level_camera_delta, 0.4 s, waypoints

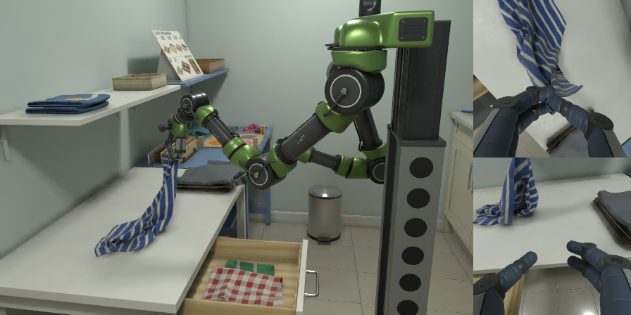R -12 519 1479, -83 53 17, 20 0 98, 40, tips 0 -29 146, 12 28 147, -12 28 147. L -247 408 1457, -25 97 5, -63 -20 75, 0, tips 0 3 141, 12 -5 144, -12 -5 144. Base. Camera 1451, -1 28 96, 100 3 0

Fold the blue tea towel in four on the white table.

R500500500501500499501t500500500i500500500m500500500 L500500499500500500500t500485492i500513493m500513493 B465413502
